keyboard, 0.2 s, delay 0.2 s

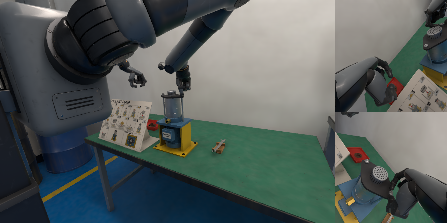R 66 147 808, 1 100 -1, 26 1 96, 6, tips 16 30 107, 25 60 108, 6 45 64, -13 42 57. L -190 104 973, 0 100 1, -80 1 -60, 6, tips 18 -31 108, 25 -62 109, 6 -43 74, -13 -40 67. Base. Camera 456, -2 27 96, 100 8 0

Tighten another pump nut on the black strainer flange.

R> w1 q13 x5 thumb 0 -2 -1 index 1 2 0 middle 0 -1 -1
